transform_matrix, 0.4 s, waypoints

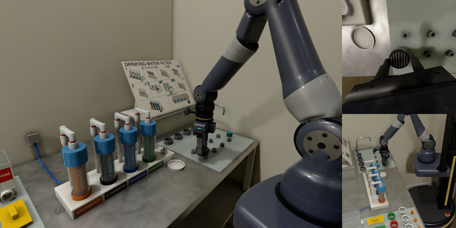R 437 39 56, 0 -1 -100, 54 -84 1, 54. Base. Camera -82 498 418, 82 -49 -31, -51 -86 1
matrix: 0.844 0.536 0.000 0.437 0.536 -0.844 -0.009 0.039 -0.005 0.007 -1.000 0.056; gripper: 0.054
base: 0.000 0.000 0.000

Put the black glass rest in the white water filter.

matrix: 0.844 0.537 -0.001 0.449 0.537 -0.844 -0.002 0.139 -0.002 0.001 -1.000 0.049; gripper: 0.044
